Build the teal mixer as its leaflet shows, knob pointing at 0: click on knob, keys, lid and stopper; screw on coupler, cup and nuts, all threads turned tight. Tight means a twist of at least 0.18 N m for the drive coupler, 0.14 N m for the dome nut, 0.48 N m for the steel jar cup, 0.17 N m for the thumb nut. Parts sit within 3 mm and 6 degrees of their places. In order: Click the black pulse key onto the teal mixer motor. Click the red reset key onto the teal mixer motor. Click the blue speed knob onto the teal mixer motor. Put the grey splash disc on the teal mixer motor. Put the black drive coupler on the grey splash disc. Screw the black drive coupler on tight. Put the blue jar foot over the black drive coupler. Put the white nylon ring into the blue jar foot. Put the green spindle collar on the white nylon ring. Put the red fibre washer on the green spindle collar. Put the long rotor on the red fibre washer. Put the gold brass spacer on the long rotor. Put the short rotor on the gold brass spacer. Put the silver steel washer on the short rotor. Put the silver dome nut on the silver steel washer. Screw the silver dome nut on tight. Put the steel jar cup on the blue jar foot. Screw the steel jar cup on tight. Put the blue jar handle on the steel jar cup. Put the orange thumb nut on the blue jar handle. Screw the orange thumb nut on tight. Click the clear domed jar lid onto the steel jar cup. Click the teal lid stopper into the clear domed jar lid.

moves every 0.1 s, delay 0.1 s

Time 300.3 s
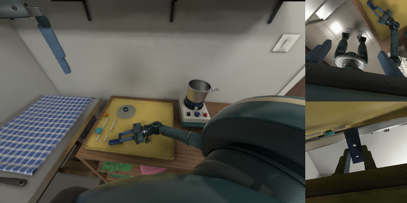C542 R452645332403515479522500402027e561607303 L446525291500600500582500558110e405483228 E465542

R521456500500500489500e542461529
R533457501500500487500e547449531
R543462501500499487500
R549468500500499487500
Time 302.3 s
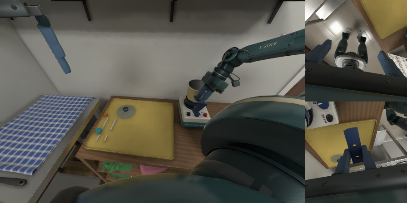C542 R559591354460591486506487401027e603503300 L446525291500600500582500558110e405483229 E465542

R548483536502502486500
R548484536502502486500
R548487537502502486500
R548492538502501487500e487509525
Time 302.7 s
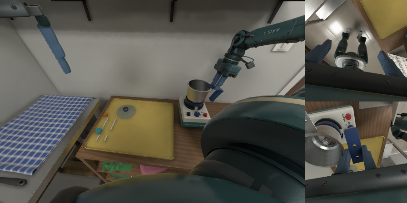C542 R581583369480597489501489401027e599503305 L446525291500600500582500558110e405483228 E465542

R548501538502501487500
R546511537503502486500
R537526530503502487500
R525536521502502489500
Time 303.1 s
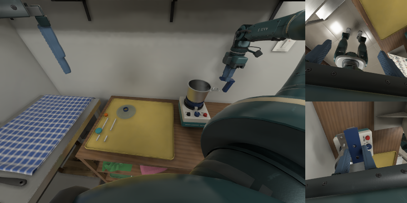C542 R604584387503600493495493400027e592512319 L446525291500600501582500558110e405483228 E465542

R509535512502501492500
R496528505502500494500
R489517502
R489508501
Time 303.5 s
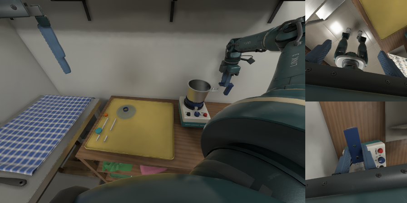C542 R607596391514599494494495400027e589517324 L446525291500600500582500558110e405483228 E465542

R493503500
hold
hold
hold
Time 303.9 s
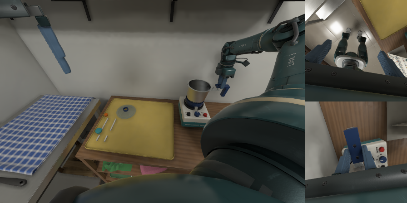C542 R604598391514599495494496400027e588516324 L446525291500600500582500558110e405483228 E465542

R499500500
R497500501
R495500502500499500500
R494500502500498500500
R494500502
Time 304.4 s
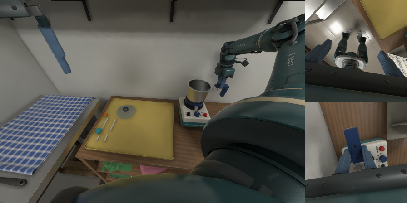C542 R603598391514599495494496400027e588516325 L446525291500600500582500558110e405483228 E465542

R494500502500499500500
R494500502500499500500
R495500502500498500500
R495500502
